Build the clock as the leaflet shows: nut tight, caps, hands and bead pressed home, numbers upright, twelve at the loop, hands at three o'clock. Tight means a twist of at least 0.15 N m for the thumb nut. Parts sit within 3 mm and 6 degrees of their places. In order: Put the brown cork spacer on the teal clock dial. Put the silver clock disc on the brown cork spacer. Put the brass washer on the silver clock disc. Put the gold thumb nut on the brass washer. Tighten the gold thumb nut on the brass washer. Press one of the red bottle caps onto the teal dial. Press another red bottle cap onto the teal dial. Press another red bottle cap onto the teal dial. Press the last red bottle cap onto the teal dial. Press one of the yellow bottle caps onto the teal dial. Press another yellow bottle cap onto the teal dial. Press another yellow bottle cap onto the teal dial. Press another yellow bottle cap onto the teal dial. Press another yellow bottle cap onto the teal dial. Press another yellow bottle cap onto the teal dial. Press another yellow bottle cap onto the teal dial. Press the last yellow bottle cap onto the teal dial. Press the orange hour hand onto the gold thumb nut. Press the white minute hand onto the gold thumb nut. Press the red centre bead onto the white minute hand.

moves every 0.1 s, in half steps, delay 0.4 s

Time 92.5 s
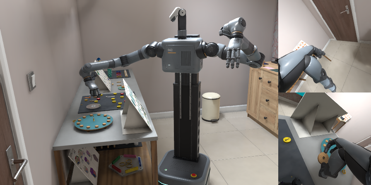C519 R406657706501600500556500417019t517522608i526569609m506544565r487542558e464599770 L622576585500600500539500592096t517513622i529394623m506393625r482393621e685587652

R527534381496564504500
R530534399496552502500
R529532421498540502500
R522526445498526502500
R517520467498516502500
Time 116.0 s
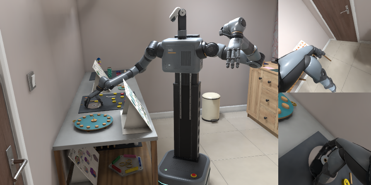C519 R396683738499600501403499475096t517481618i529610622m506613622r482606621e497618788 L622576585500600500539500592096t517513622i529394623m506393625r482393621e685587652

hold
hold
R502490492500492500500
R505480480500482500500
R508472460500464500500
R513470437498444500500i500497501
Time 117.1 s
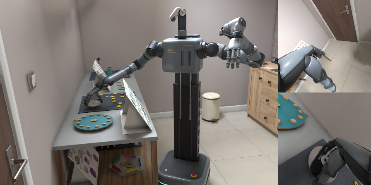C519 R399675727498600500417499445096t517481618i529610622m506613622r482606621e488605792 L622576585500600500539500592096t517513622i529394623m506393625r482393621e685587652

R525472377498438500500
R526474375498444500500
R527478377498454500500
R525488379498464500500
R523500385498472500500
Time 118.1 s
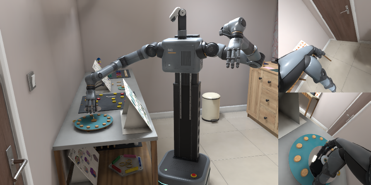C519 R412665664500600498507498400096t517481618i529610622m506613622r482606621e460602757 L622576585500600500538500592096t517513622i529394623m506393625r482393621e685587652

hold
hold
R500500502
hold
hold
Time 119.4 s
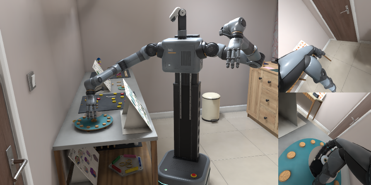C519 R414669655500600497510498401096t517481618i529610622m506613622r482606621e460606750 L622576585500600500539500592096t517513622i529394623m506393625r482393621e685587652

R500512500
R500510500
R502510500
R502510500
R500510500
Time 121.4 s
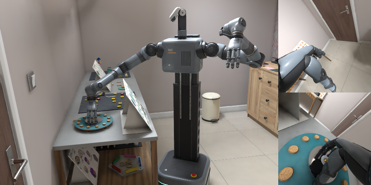C519 R414680655500600497510497401096t517480618i529610622m506613622r482606621e461610748 L622576585500600500539500592096t517513622i529394623m506393625r482393621e685587652

Rt500498499i500501499m500502499r500502500
Rt500498498i500502498m500503498r500503499
Rt500497499i501505497m500504498r500503498
Rt500495498i501509493m500505497r499509494
Ri501511492r499510494
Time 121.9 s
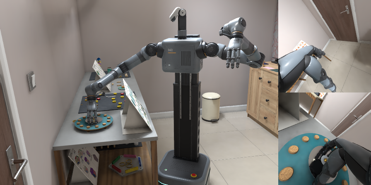C519 R414680655500600497510497401096t517479618i530610622m506613621r482607621e461610748 L622576585500600500539500592096t517513622i529394623m506393625r482393621e685587652

Rt500499500
Ri500502498m500500499
R500496500i500499501
R500490500
R500478500
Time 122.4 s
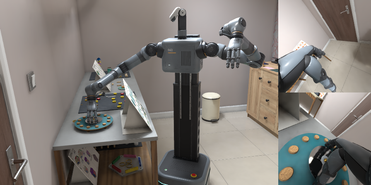C519 R414680655500600497510498401096t517475616i530618616m506619618r481617615e461610748 L622576585500600500538500592096t517513622i529394623m506393625r482393621e685587652

R500468500
R500470500
R502484500
hold
hold
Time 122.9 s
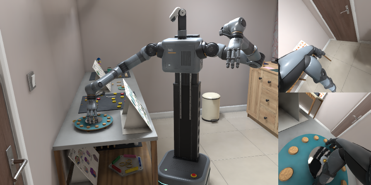C519 R414678655500600498510498401096t517475616i530618616m506619617r481619614e461609748 L622576585500600500539500592096t517513622i529394623m506393625r482393621e685587652

hold
Ri500499501m500499501
Rt500503501i499496503m500485502r501492503
Rt500507503i499492505m500449494r504458502
Rt500510505i499489506m500432470r506428478
Rt500510505i499491505m500444458r505435458
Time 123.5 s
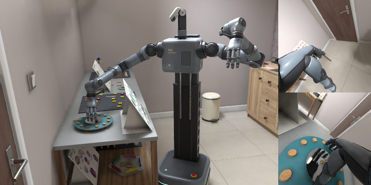C519 R414674655500600497510498401096t517475616i530618616m506619617r481619614e460608750 L622576585500600500539500592096t517513622i529394623m506393625r482393621e685587652

Rm500473468r502462456
Rt500503501m500493486
Rm500498493r500498491
Rr500499494
R498498502t500508502i500498501r500500495
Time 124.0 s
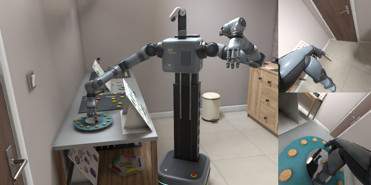C519 R414674655500600497510498401076t517485621i529607623m506548586r487545587e460608750 L622576585500600500538500592096t517513622i529394623m506393625r482393621e685587652

R496488504t500514502i499492502r500500496
R495478512500504500500t500517499i499489502
R484468535500510500500t500513495i499489500
R471462561500518500500t500511489i499490497
R458464586500524498500t500512486i499491493
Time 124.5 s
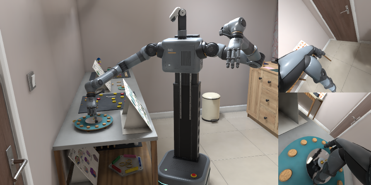C519 R414674655500600497510497401070t517488622i529605624m506544575r487540569e460608750 L622576585500600500538500592096t517513622i529394623m506393625r482393621e685587652

R450474602500528498500t500511489i499488487e509460568
R447478610500532498500t500511494i499488487
R447480610502532498500t500510498i499489491
R447480610502530500500t500505499i499490496
R445482609502530500500t500503500i499492499
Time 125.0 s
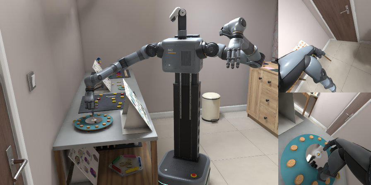C519 R408666667500600498498498400038t517511614i527588623m506544575r487540567e461602760 L622576585500600500538500592096t517513622i529394623m506393625r482393621e685587652

R445484611502532500500t500501500
R445486611502532500500
R447486612502532500500
R447488612502532500500t500498499i500498499
R445490613502532500500t500503499i499494498m500500498r500500498e509488516
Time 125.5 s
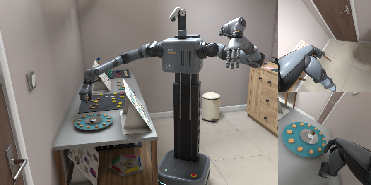C519 R394660697500600498470498405017t517523608i526570609m506544575r487540567e466594776 L622576585500600500539500592096t517513622i529394623m506393625r482393621e685587652

R445490611500532500500t500501500i500500499m500500499r500500499e504488510
R447490608500530500500t500503499i500497499
R451494604502530500500t500500501i500503501m500500501r500500501
R456496590502526500500t500499500
R465500574502520500500
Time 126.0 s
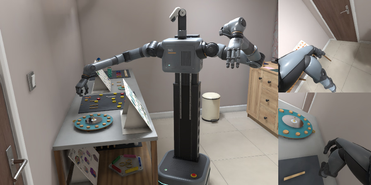C519 R379657727500600499443499418015t517524607i526566609m506544575r487540567e470591783 L622576585500600500538500592096t517513622i529394623m506393625r482393621e685587652

R476504549502514500500
R485506529502510500500
R493504512
hold
hold
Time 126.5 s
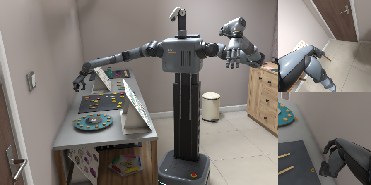C519 R366655752500600499424500435014t517525607i526567609m506544575r487540567e469591782 L622576585500600500539500592096t517513622i529394623m506393625r482393621e685587652

hold
hold
R500506500e500504502 L500508500e500508500
R500520500e500518502 L500522500e500522500
R500536500e500534500 L500536500e500536500
R500548500e500546498 L500546500e500546502
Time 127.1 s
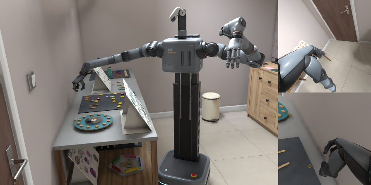C519 R364656756500600500422500438014t517525607i526567609m506544575r487540567e468591781 L622576585500600500538500592096t517513622i529394623m506393625r482393621e685587652

R500554500e500550496 L500554500e500550504
R500550500e500546498 L500548500e500546502
R500542498e500542500 L500542500e500542500
R500542500e500542500 L500542500e500542500
R500542500e500542500 L500544500e500544500
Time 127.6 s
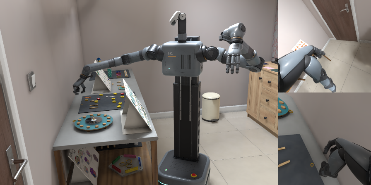C519 R364666756500600500422500438014t517525607i526567609m506544575r487540567e468601780 L622587585500600500538500592096t517513622i529394623m506393625r482393621e685597653

R500542500e500542502 L500542500e500544500
R500538500e502542504 L500538500e500540498
R500526500e502534504 L500526500e500530496
Le500516498
hold
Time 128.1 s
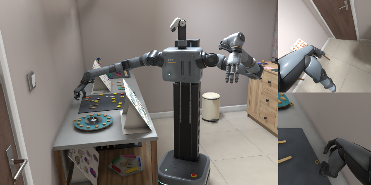C519 R364678756500600500422500438014t517525607i526567609m506544575r487540567e468612780 L622599585500600500539500592096t517513622i529394623m506393625r482393621e685608653

hold
hold
R500502500
hold
R502506500500494500500
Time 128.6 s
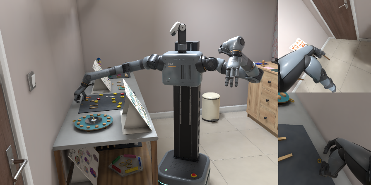C519 R364681756500600500422500438014t517525607i526567609m506544575r487540567e468616781 L622602585500600500539501592096t517513622i529394623m506393625r482393621e685612652

R502510500500486500500
R502512498500484500500
R500512498500484500500
R502512498500484500500
R502510500500484500500
R502510500500486500500
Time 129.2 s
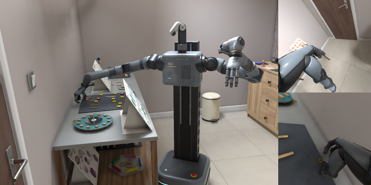C519 R364683756500600500426500433014t517525607i526567609m506544575r487540567e467618778 L622602585500600500539500592096t517513622i529394623m506393625r482393621e685612652

R500510498500490500500
R500510498t500501500i500498500
R500508500i500499500
R500506502t500503500i500497499m500500498r500500498
R500504502i500498500m500500501r500500501
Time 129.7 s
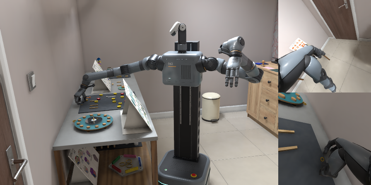C519 R365685756500600500435500424014t517525607i526567609m506544575r487540567e465620774 L622602585500600500539500592096t517513622i529394623m506393625r482393621e685612652

R500504500i500498499m500500499r500500499
R500504498t500499500i500500501m500500501r500500501
R500504500t500499500i500499500
R500500500t500502499i500497499m500500498r500500498
Rt500503499m500500497r500500497
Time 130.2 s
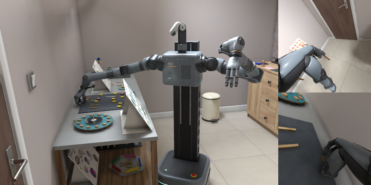C519 R365687756500600500436500423011t517527607i526565608m506544574r487540566e464620772 L622602585500600500538500592096t517513622i529394623m506393625r482393621e685612652

Rt500503499
Rt500503500m500500497r500500497
Rm500500497r500500497
Rm500500497
Rt500498501i500503502m500499500r500500499
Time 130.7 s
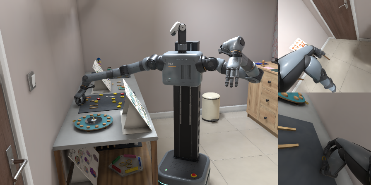C519 R365688756500600500436500423007t517529606i525562607m506544572r487540564e464621772 L622602585500600500539500592096t517513622i529394623m506393625r482393621e685612652

Rt500497501m500500505r500500506
R502500500t500499501i500501501m500500506r500500506
Rt500504500i500496500
R500502500
Rt500505500i500495500
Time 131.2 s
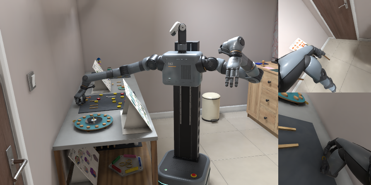C519 R365688756500600500436500423006t517530607i525562608m506543569r487540561e464621772 L622602585500600500539500592096t517513622i529394623m506393625r482393621e685612652

Ri500496500
Rt500498500i500499500
Rt500501498i500498498m500500498r500500498
Rt501502498i500497498m500500497r500500497
Rt501504499i500496499
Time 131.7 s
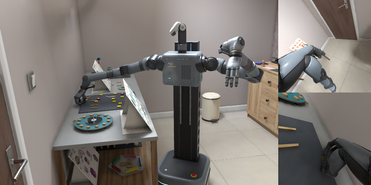C519 R365688756500600500436500423002t517533607i525559609m506544575r487540567e464621772 L622602585500600500539500592096t517513622i529394623m506393625r482393621e685612652

R500498500m500500497r500500497
R500494500m500500497r500500497
R500486500m500500497
R500480500i500496498m500500497r500500497
R500478500
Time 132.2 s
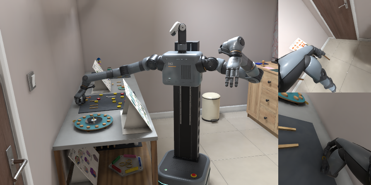C519 R365688755500600500436500423002t517532607i525558609m506544572r487540564e464621772 L622602585500600500538500592096t517513622i529394623m506393625r482393621e685612652

R500480500m500500497r500501498
R500486502
hold
Rm500501499r500501499
hold
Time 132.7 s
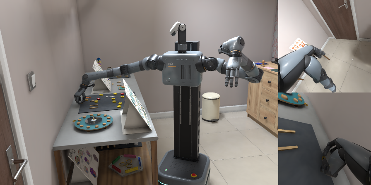C519 R365684755500600500436500423002t517532608i525558609m506544568r487540560e464619774 L622602585500600500539500592096t517513622i529394623m506393625r482393621e685612652

hold
R506494490
R511488477500498500500
R522482455500494500500
R533478430500492500500
R542476408500490500500
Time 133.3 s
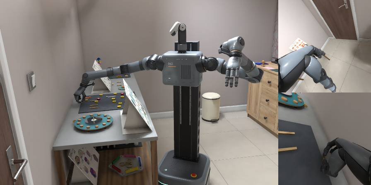C519 R365682756500600500436500423003t517532608i525558609m506545565r487542559e465618774 L622602585500600500539500592096t517513622i529394623m506393625r482393621e685612652

R547476396500490502500e513484525
R549478392498490500500e509478518
R549478392498490500500
R549480390500488500500
R551482390500488500500
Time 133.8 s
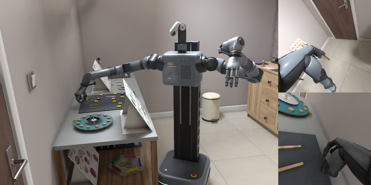C519 R373677738500600500441500419003t517532608i525558609m506545565r487542559e470616783 L622602585500600500538500592096t517513622i529394623m506393625r482393621e685612652

R549482392498488500500
R549484392498490500500
R549484390500490500500e475480471
R549486390500488500500e470476463
R549486390500488500500
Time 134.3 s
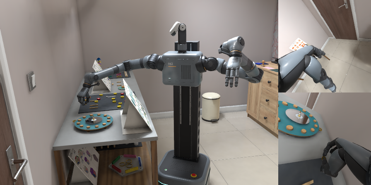C519 R385672712499600500449500414003t517532608i525558609m506545565r487542559e469612783 L622602585500600500538500592096t517513622i529394623m506393625r482393621e685612652

R549488392498490500500
R549494394498490500500
R548500398498490500500
R540504412498490500500
R531510431500492500500
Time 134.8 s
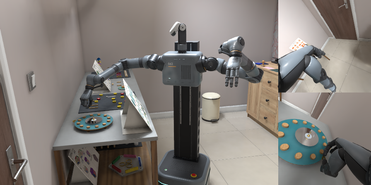C519 R400668679499600501459500409003t517532608i525558609m506545565r487542559e460606772 L622602585500600500538500592096t517513622i529394623m506393625r482393621e685612652

R520514455
R511512475498498500500
R506508492
R502502498
hold
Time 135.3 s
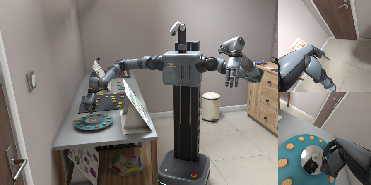C519 R410669658499600501466500406003t517532608i525558609m506545565r487542559e456608761 L622602585500600500538500592096t517513622i529394623m506393625r482393621e685612652

hold
hold
hold
hold
R500500500
R500502500
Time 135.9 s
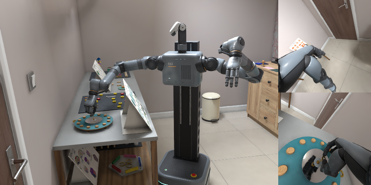C519 R412671654499600500467500406003t517532608i525558609m506545565r487542559e455610759 L622602585500600500539500592096t517513622i529394623m506393625r482393621e685612652

R500506502502500498500
R500510502
R500512500500500500500
R500512500
R500510500
R500512500
R500512500
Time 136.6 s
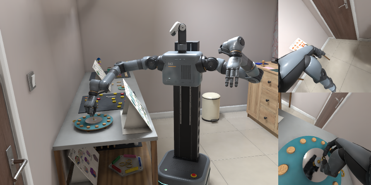C519 R412673655500600500467500406003t517532608i525558609m506545565r487542559e455611758 L622602585500600500539500592096t517513622i529394623m506393625r482393621e685612652

R500512500
R500510500
R500510500
R500510500
R500510500
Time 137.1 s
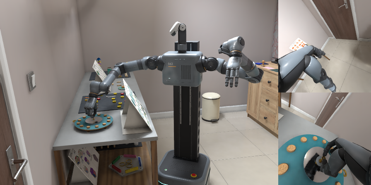C519 R412675655500600500467500406003t517532608i525558609m506545565r487542559e455613758 L622602585500600500539500592096t517513622i529394623m506393625r482393621e685612652

R500512500
R500512500
R500512500
R500510500
R500508500
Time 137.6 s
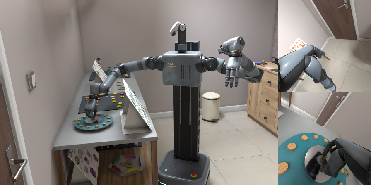C519 R412679655500600500467500406003t517532608i525558609m506545565r487542559e456615758 L622602585500600500538500592096t517513622i529394623m506393625r482393621e685612652

hold
hold
hold
Rt500502499i500498498
Rt500500499i500499500
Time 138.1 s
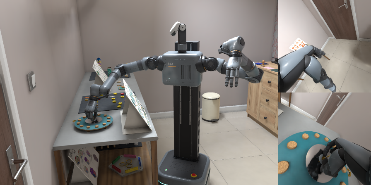C519 R412681654500600500467500406003t517532608i525558609m506545565r487542559e456616757 L622602585500600500539500592096t517513622i529394623m506393625r482393621e685612652

Rt500499500i500501500
Rt500498500i500502500
Rt500497500i500503500
Rt500494500i501507500m500499503r500499503
Rt500496500m500500505r500499505
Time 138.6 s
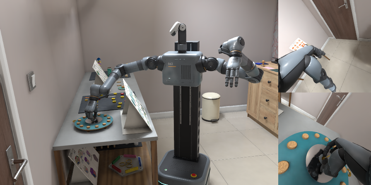C519 R412681654500600500467500406003t517532607i525558609m506545565r487542559e456616757 L622602585500600500539500592096t517513622i529394623m506393625r482393621e685612652

Rt500498500m500499507r500499506
Rm500500506r500499505
hold
R500492500m500500502r500500502
R500480500m500500501
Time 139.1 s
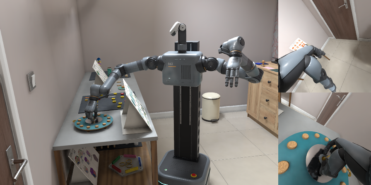C519 R412681654500600500467500406011t517527608i526565609m506544570r487541563e456616757 L622602585500600500538500592096t517513622i529394623m506393625r482393621e685612652

R499460512500506500500t500494501i500505500m500500501
R491438528500516500500t500493500i501507500
R482438557500532500500
R474460589500552500500
R467484610500566500500
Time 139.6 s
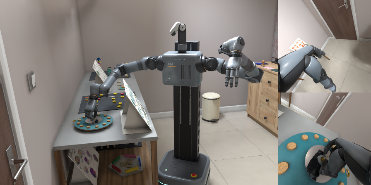C519 R412678655500600500466500406011t517527607i526566609m506544574r487540566e456615757 L622602585500600500538500592096t517513622i529394623m506393625r482393621e685612652

R461498618500570500500
R459508622500572500500
R461512624500572500500
R461512622502572500500
R461512622502572500500
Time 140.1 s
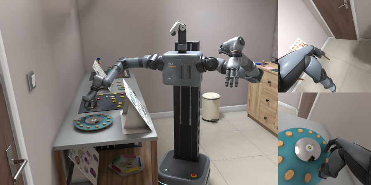C519 R404667678500600500426500432021t517520607i526573609m506544575r487541566e462607775 L622602585500600500539500592096t517513622i529394623m506393625r482393621e685612652

R461514622502574500500e527520525
R461516622502574500500e521516517
R461514622502572500500e517516511
R463516622500570500500e512518505
R463518622500572500500e506516500
